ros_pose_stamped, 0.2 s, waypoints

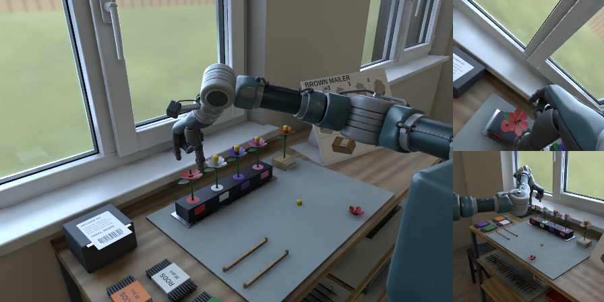R 642 144 972, -1 -1 -100, 96 30 -1, 47, tips 15 5 125, 17 90 126, 6 45 89, -10 40 66, -21 39 60. Base. Camera -43 375 1329, 82 -40 -42, -45 -89 -3
pose: {position: {x: 0.6424, y: 0.1444, z: 0.9721}, orientation: {x: 0.593, y: 0.805, z: -0.006, w: 0.001}}
gripper: {position: 0.0473}
thumb: {thumb_x: 0.0150, thumb_y: 0.0048, thumb_z: 0.1253}
index: {index_x: 0.0168, index_y: 0.0895, index_z: 0.1265}
middle: {middle_x: 0.0055, middle_y: 0.0446, middle_z: 0.0891}
ring: {ring_x: -0.0098, ring_y: 0.0402, ring_z: 0.0658}
little: {little_x: -0.0213, little_y: 0.0390, little_z: 0.0597}
base: {forward: 0.0000, left: 0.0000, turn_left: 0.000}

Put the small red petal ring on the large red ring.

pose: {position: {x: 0.6423, y: 0.1443, z: 0.9720}, orientation: {x: 0.594, y: 0.805, z: -0.006, w: 0.001}}
gripper: {position: 0.0935}
thumb: {thumb_x: 0.0150, thumb_y: -0.0122, thumb_z: 0.1233}
index: {index_x: 0.0228, index_y: 0.1025, index_z: 0.1255}
middle: {middle_x: 0.0065, middle_y: 0.1016, middle_z: 0.1261}
ring: {ring_x: -0.0099, ring_y: 0.0403, ring_z: 0.0658}
little: {little_x: -0.0208, little_y: 0.0391, little_z: 0.0594}
